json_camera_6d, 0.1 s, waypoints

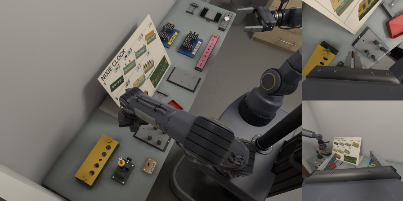R 397 -350 994, -100 6 -2, -6 -83 55, 110. L -70 114 935, -5 52 86, 99 -9 11, 7. Camera 1759, 5 -52 -86
{"right": {"position": [0.397, -0.350, 0.994], "rotation": [-0.019, -0.553, -0.833, -0.059, -0.831, 0.553], "gripper": 0.110}, "left": {"position": [-0.070, 0.114, 0.935], "rotation": [-0.133, -0.852, 0.506, 0.990, -0.090, 0.109], "gripper": 0.007}}

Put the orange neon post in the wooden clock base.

{"right": {"position": [0.397, -0.350, 0.994], "rotation": [-0.019, -0.553, -0.833, -0.058, -0.831, 0.553], "gripper": 0.110}, "left": {"position": [-0.173, 0.192, 0.878], "rotation": [-0.132, -0.852, 0.506, 0.990, -0.087, 0.112], "gripper": 0.000}}
